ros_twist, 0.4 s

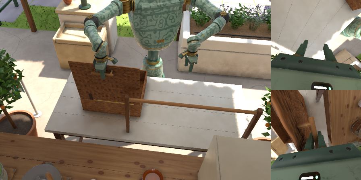R 504 -491 462, 3 0 -100, 92 -40 3, 14. L 447 93 335, 0 -1 -100, -100 -1 0, 54. Base. Camera 1574 -593 1474, -66 18 -73, 27 96 0

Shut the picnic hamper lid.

right_twist: {linear: {x: -0.107, y: 0.048, z: 0.019}, angular: {x: 0.01, y: 0.02, z: 0.00}}
right_gripper: {position: 0.012}
left_twist: {linear: {x: 0.000, y: 0.000, z: 0.000}, angular: {x: 0.00, y: 0.00, z: 0.00}}
left_gripper: {position: 0.054}
cmd_vel: {linear: {x: 0.000, y: 0.000}, angular: {z: 0.000}}
